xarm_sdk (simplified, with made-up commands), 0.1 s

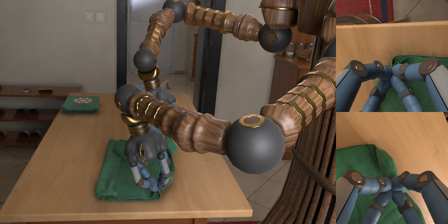R 512 -116 95, -31 2 -95, -16 98 8, 3, tips 0 -12 173, 11 -2 173, -2 11 173, -9 -1 171. L 565 173 41, -31 2 -95, 72 66 -22, 5, tips 0 14 175, 10 -1 173, 0 -10 173, -7 2 171. Base. Camera 655 1064 584, -12 -94 -33, -99 10 5
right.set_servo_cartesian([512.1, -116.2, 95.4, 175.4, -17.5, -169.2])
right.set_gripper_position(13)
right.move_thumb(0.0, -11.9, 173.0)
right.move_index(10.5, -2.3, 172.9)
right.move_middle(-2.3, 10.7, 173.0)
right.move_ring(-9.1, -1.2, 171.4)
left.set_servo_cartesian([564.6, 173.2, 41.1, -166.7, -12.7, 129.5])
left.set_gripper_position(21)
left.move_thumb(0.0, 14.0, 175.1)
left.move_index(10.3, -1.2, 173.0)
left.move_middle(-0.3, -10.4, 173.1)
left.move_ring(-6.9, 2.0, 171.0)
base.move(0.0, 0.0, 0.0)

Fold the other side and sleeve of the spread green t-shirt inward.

right.set_servo_cartesian([533.9, -118.4, 99.8, 174.3, -20.3, -168.8])
right.set_gripper_position(0)
right.move_thumb(0.0, -1.5, 166.2)
right.move_index(-9.2, 0.0, 159.6)
right.move_middle(-0.3, -9.0, 159.6)
right.move_ring(7.1, 0.0, 160.2)
left.set_servo_cartesian([572.1, 172.7, 43.5, -164.9, -14.9, 129.1])
left.set_gripper_position(0)
left.move_thumb(0.0, -0.4, 165.7)
left.move_index(-9.6, -0.1, 159.6)
left.move_middle(-0.2, 9.5, 159.6)
left.move_ring(9.0, -0.1, 159.8)
